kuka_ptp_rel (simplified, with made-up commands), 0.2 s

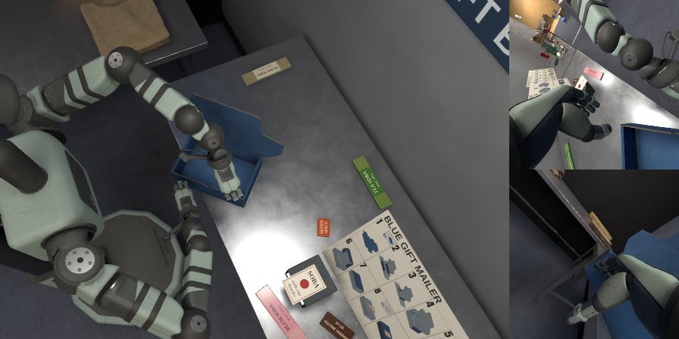R joints 67 56 80 122 20 -1 -122, 347 -41 835, 3 33 -94, 11 94 33, 81, tips 12 -11 103, 18 89 104, 3 90 105, -11 89 103. L joints 114 -1 80 77 53 -24 -94, 474 -133 1034, 13 12 -98, 2 99 13, 35, tips 13 -16 104, 18 -63 105, 3 -63 105, -10 -63 102. Torso joints 732. Base. Camera 338 -501 2097, 20 33 -92, 90 -43 4

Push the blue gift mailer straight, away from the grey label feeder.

R: PTP_REL {A1 0.02, A2 -0.49, A3 -0.02, A4 -0.17, A5 -0.07, A6 0.26, A7 0.17}
L: GRIP(34.3)
